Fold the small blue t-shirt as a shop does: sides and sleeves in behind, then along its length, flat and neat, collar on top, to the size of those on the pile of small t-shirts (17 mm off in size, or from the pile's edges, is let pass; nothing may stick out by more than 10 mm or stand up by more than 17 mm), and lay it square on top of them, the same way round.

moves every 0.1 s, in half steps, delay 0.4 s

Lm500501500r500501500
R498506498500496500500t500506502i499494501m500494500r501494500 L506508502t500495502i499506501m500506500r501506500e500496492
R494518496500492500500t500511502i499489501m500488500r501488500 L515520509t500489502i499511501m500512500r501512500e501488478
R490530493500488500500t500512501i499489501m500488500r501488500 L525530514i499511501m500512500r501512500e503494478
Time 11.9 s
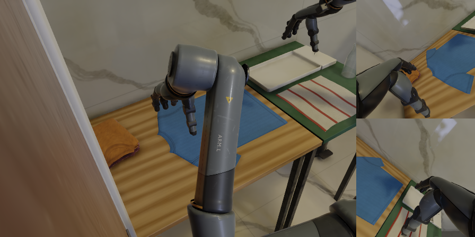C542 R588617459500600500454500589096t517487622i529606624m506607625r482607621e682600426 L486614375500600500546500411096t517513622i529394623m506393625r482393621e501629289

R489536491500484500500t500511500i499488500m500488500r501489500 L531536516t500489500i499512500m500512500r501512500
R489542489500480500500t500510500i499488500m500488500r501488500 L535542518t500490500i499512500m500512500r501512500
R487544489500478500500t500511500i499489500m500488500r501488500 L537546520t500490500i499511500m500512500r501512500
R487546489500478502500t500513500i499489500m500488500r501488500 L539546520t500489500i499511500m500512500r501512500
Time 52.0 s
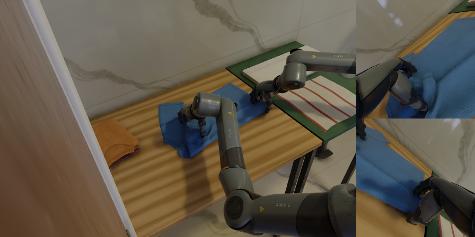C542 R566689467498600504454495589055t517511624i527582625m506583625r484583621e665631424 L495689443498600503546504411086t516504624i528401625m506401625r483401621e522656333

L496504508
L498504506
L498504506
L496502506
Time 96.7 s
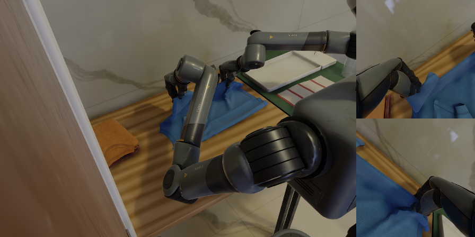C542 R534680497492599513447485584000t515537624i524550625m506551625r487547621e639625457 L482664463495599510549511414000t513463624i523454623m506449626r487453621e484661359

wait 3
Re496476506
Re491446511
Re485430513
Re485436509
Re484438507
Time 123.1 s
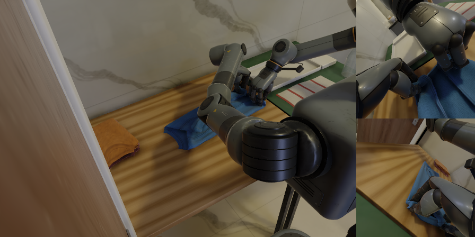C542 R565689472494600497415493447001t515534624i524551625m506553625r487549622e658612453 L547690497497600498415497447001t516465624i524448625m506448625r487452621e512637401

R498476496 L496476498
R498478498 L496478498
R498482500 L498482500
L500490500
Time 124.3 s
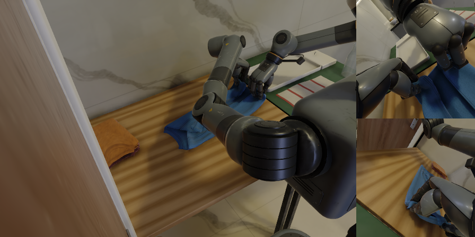C542 R564679471494600496415493447001t515534624i524551625m506553625r487550622e660607453 L545679497497600498415497447000t516465624i524448625m506448625r487452621e509636401

R471462480 L471464480
R469464476 L469464478
R466466474500500498500 L465466478500500498500
R462470474502500496500 L463470476502500498500
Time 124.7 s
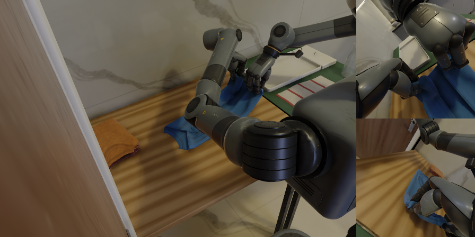C542 R559670468494600497415493447001t515534624i524551625m506553625r487550622e659604453 L541670493497600499415497447000t516465624i524448625m506448625r487452621e503635399

R460472472502500494500 L460472474502500496500
R458474469502500494500 L458476471502500494500e463502476
R458476469504500494500 L458478471502500494500
R456480469504500494500 L458480471502500494500t505466484
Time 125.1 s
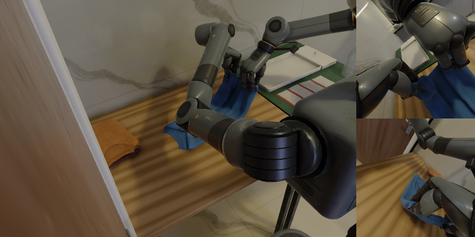C542 R552662463495600497415494447001t515534624i524551625m506553625r487550622e655601455 L534662489498600499415498447000t516465624i524448625m506448625r487452621e496635396

R454484467504500494500 L456484471502500494500
R454486467504500494500 L454488469502500494500
R452490467504500494500 L452490469502500494500
R452494465504500494500 L452492467502502494500
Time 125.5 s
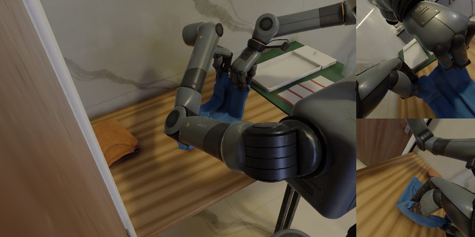C542 R543656456500600500415500447001t515534624i524551625m506553625r487550622e647597457 L525657482502600502415503447000t516465624i524448625m506448626r487452621e488636389

R452496467504500494500 L452498467502502494500
R452500467504500494500 L452502469502500494500
R452504465504500494500 L454504469502500494500
R454506467504500494500 L454506469502500494500
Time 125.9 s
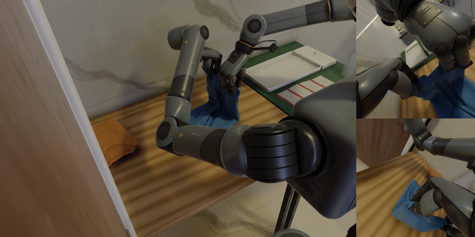C542 R532654449505600503415505447001t515534624i524551625m506553625r487550622e636594459 L514654475506600504416508447000t516465624i524448625m506448626r487452621e482639382

R456508467504500494500 L456510469502500494500
R456512467504500494500 L456514471504500494500
R456516469504500494500 L456516471504500494500
R458518471504500494500 L460518474502500494500
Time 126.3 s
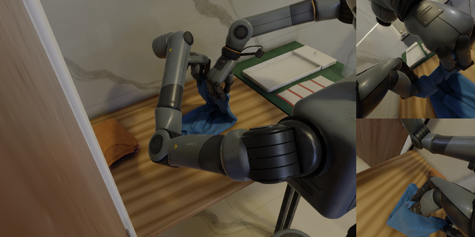C542 R522654442510599506416511447001t515534624i524551625m506553625r487550622e623591459 L504654468511599507416513447000t516465624i524448625m506448626r487452621e477642374

R460522472504500494500 L461522476502500494500
R462524472504500496500 L463524476502500494500
R466528474504500496500 L463526476502500494500
R467530478504500494500 L467530478504500494500
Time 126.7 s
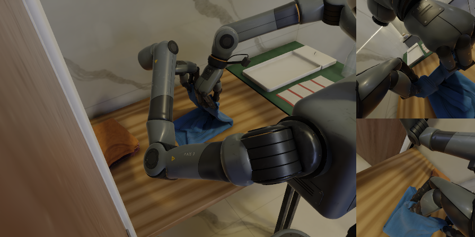C542 R512657435515599509417517448001t515534624i524551625m506553625r487550622e609590457 L494657462515598510417518448000t516465624i524448625m506448626r487452621e474645366

R469532480504500494500 L469532480504500494500
R473532480504500494500 L473534482502500494500
R479530485504500496500 L479530487502500496500
R485526487504500496500 L485526489502500496500
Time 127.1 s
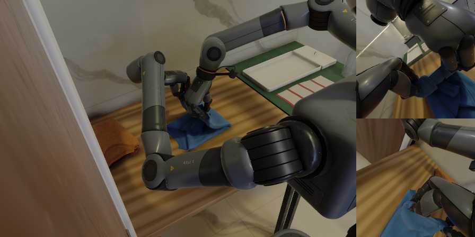C542 R503663430519597511417522448001t515534624i524550625m506553625r487550622e598591453 L487663456520597512418523448000t516465624i524448625m506448626r487452621e473647360

R489522491 L489522491
R490516493502500498500 L492516496502502498500
R496510496 L496510498
L498504498
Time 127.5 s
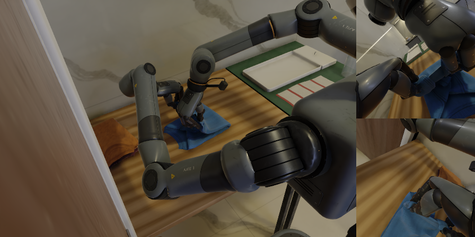C542 R498670426523596514419527449001t515534624i524550625m506553625r487550622e588594449 L481670453523596515419528449000t516464624i524448625m506448626r487452621e473650355

hold
hold
hold
hold
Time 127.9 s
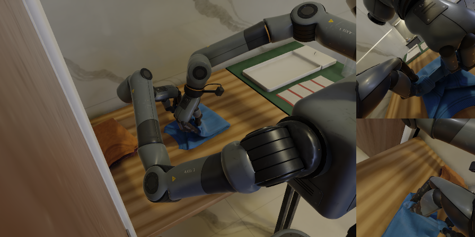C542 R496673425525596515419529449001t515534624i524550625m506553625r487550622e584596447 L480673452525596516419529450000t516464624i524448625m506448626r487452621e474652354

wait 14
R512486507500500502500 L513490509498500502500
R525472516498500504500 L527480518498500504500
R531468518496500506500 L531476520498500506500
R531470518496500506500 L531478520498500506500
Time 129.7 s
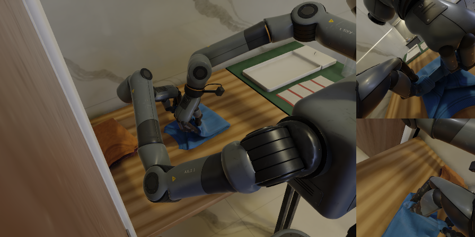C542 R496673425525596515419529449001t515534624i524550625m506553625r487550622e585596447 L480673452525596516419529450000t516464624i524448625m506448626r487452621e474652353

R527472518496500504500 L529480518498500506500
R525476516496500504500 L527480518496500506500
R527478516496500504500 L527482516496500506500
R527478516498500504500 L527484518498500506500
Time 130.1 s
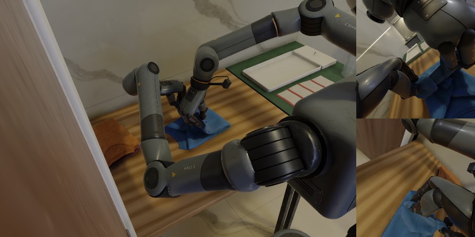C542 R501668428521597514418525448001t515534624i524550625m506553625r487550622e591593450 L485669455522597514418526449000t516464624i524448625m506448626r487452621e474651356

R527480516498500504500 L527488518498500506500
R525484516496500504500 L527486516498500504500
R525484518496500504500 L525488516498500504500
R525484516498500504500 L525488518498500504500
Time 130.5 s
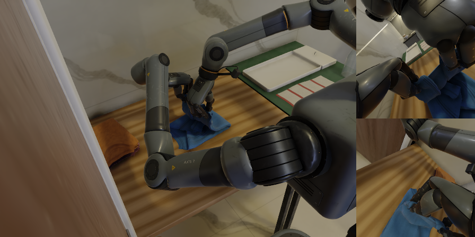C542 R507662432518598511417521448001t515534624i524550625m506553625r487550622e600591454 L491665459518598511417521448000t516464624i524448625m506448626r487452621e474649361

R525484516498500504500 L525490518498500504500
R525486516498500504500 L525490516498500506500
R525488516496500504500 L525490516
R523490515 L523490515498500504500
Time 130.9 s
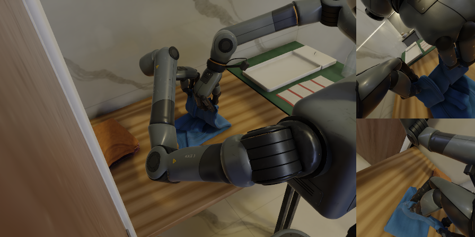C542 R512659435514599509416516448001t515534624i524550625m506553625r487550622e608590457 L496663463514599509416517448000t516464624i524448625m506448626r487452621e475647365

R523490515498500504500 L521494515498498506500
R521492513498500504500 L521494513
R513496509 L514496507500500502500
L504498502
